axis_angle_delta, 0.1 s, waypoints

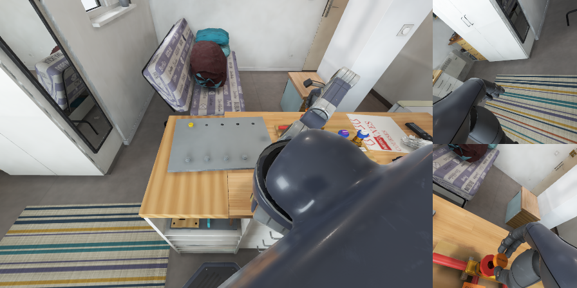R 239 -851 1065, 0 0 -100, 54 -84 0, 21, tips 15 29 124, 23 64 125, 6 64 125, -10 43 56, -22 42 51. L 422 329 1065, 0 0 -100, -100 0 0, 96, tips 15 12 123, 21 -106 124, 4 -106 125, -13 -107 122, -28 -104 102. Base. Head -45 48. Camera 88 -57 1549, 47 -47 -74, -71 -71 0

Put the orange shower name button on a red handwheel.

right position: 0.0 0.0 -1.4; rotation: 0.22 0.21 -0.95 1.2; gripper: 0.7; thumb: 0.1 1.2 -0.3; index: -0.1 -0.6 -0.2; middle: 0.0 -0.7 -0.2; ring: 0.0 0.0 0.0; little: 0.0 0.0 0.0
left position: 0.0 0.0 0.0; rotation: -0.71 -0.71 0.06 0.1
base: 0.0 0.0 0.0
head: 0.7 -0.2
